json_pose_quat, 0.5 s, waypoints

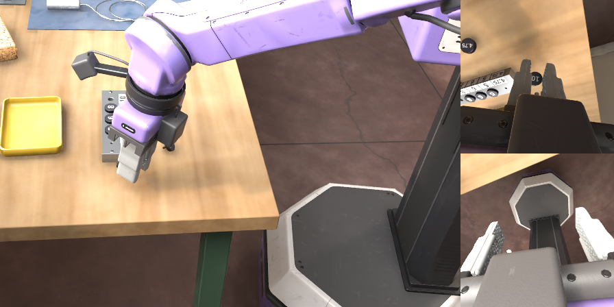R 358 -18 236, 0 0 -100, 0 -100 0, 94. L 525 365 37, 18 -8 -98, 41 91 0, 18. Camera 446 984 616, -6 -75 -66, -99 -2 10
{"right": {"position": [0.358, -0.018, 0.236], "rotation": [0.000, 1.000, 0.000, 0.000], "gripper": 0.094}, "left": {"position": [0.525, 0.365, 0.037], "rotation": [0.096, 0.208, 0.973, -0.018], "gripper": 0.018}}

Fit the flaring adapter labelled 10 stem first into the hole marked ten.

{"left": {"position": [0.551, 0.303, 0.074], "rotation": [-0.091, 0.461, 0.881, 0.049], "gripper": 0.000}}
